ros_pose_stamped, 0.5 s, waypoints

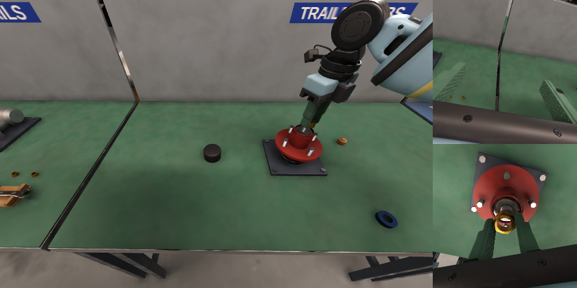R 567 -241 160, 0 1 -100, 49 -87 0, 29. L 330 445 389, 92 -9 -38, -9 -100 2, 110. Base. Camera 207 2 427, 70 1 -71, 2 -100 0
right_pose: {position: {x: 0.5670, y: -0.2406, z: 0.1599}, orientation: {x: -0.968, y: -0.252, z: -0.003, w: 0.003}}
right_gripper: {position: 0.0292}
left_pose: {position: {x: 0.3301, y: 0.4451, z: 0.3893}, orientation: {x: 0.830, y: -0.030, z: 0.556, w: 0.033}}
left_gripper: {position: 0.1100}
base: {forward: 0.0000, left: 0.0000, turn_left: 0.000}

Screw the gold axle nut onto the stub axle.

right_pose: {position: {x: 0.5721, y: -0.2417, z: 0.1484}, orientation: {x: -0.968, y: -0.253, z: -0.005, w: 0.001}}
right_gripper: {position: 0.0000}
left_pose: {position: {x: 0.3299, y: 0.4449, z: 0.3894}, orientation: {x: 0.830, y: -0.030, z: 0.556, w: 0.034}}
base: {forward: 0.0000, left: -0.0001, turn_left: 0.000}
